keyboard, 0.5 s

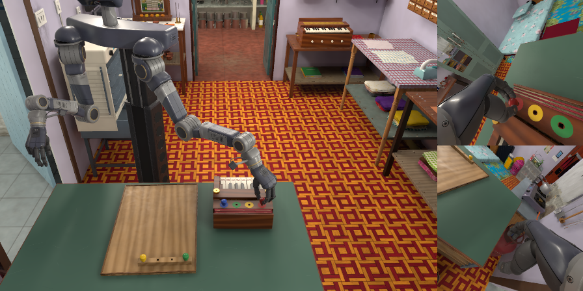R -737 892 1211, 0 100 0, 11 0 -99, 64, tips 15 7 125, 24 86 125, 6 86 125, -10 40 66, -22 39 59. L 169 947 1018, -1 100 0, -75 0 66, 13, tips 15 -32 124, 24 -61 125, 6 -59 126, -10 -43 56, -22 -42 51. Base. Camera 1890, 0 56 83, 100 0 0

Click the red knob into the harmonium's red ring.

L> f12 x13
